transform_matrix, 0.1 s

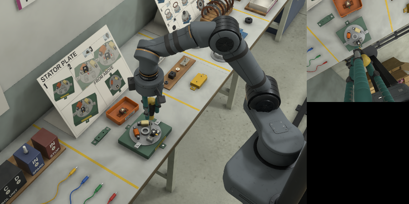R 505 133 211, 3 -6 -100, 37 -93 7, 37. Base. Camera -126 826 1274, 45 -51 -73, -74 -67 1
matrix: 0.927 0.372 0.034 0.505 0.374 -0.925 -0.061 0.133 0.009 0.069 -0.998 0.211; gripper: 0.037
base: 0.000 0.000 0.000

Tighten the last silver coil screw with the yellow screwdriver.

matrix: 0.650 0.757 0.065 0.503 0.760 -0.649 -0.044 0.134 0.009 0.078 -0.997 0.211; gripper: 0.022
